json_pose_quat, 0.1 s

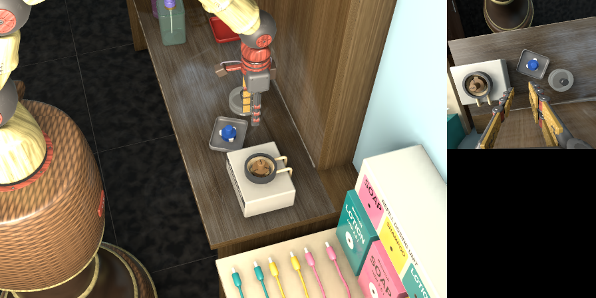R 562 227 147, 0 1 -100, -21 98 1, 36. Base. Camera 529 -766 1319, -3 60 -80, 100 3 -1
{"arm": {"position": [0.562, 0.227, 0.147], "rotation": [0.001, -0.104, 0.995, 0.005], "gripper": 0.036}, "base": [0.000, 0.000, 0.000]}

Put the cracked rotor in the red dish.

{"arm": {"position": [0.571, 0.177, 0.155], "rotation": [0.001, -0.103, 0.995, 0.001]}}
